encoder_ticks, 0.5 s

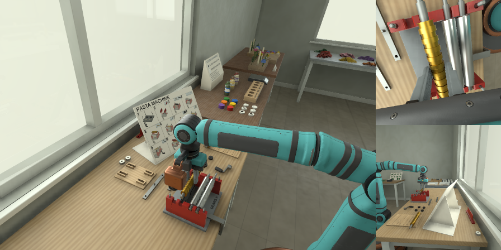R joints -2 -6 104 0 89 -89, 568 13 125, -12 -1 -99, -99 0 12, 24. Base. Camera 358 576 740, 34 -78 -53, -90 -43 6
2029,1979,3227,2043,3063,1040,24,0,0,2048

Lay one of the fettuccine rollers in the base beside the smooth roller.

2026,1983,3244,2047,3045,1043,0,0,0,2048
